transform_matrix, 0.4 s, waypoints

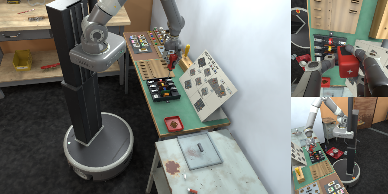R 383 369 214, 4 4 -100, 69 72 6, 35, tips 0 -14 178, 30 25 181, 0 45 182, -30 18 179. Base. Camera 702 -803 1081, -26 65 -72, 89 45 9
matrix: -0.722 0.691 0.039 0.383 0.692 0.721 0.040 0.369 0.000 0.055 -0.998 0.214; gripper: 0.035; thumb: 0.000 -0.014 0.178; index: 0.030 0.025 0.181; middle: 0.000 0.045 0.182; ring: -0.030 0.018 0.179
base: 0.000 0.000 0.000

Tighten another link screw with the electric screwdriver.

matrix: -0.765 0.643 0.031 0.381 0.644 0.765 0.034 0.364 -0.002 0.045 -0.999 0.226; gripper: 0.021; thumb: 0.000 0.006 0.169; index: 0.030 0.022 0.181; middle: 0.000 0.015 0.176; ring: -0.030 0.019 0.179
